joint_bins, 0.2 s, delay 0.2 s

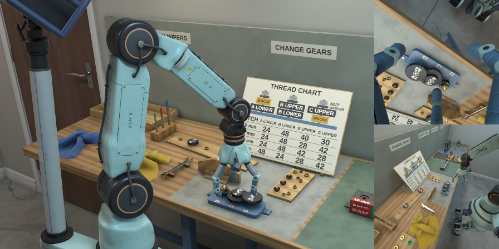R joints 33 0 131 6 43 -127, 269 -173 142, 0 0 -100, 0 100 0, 99, tips 0 -58 147, 50 29 147, -50 29 147. Torso joints 287. Base. Camera -774 -680 863, 77 49 -40, 51 -86 -7

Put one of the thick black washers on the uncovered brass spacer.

128 128 128 128 128 128 179 128 128 128 128 128 128 128 128 128 128 125 109 122
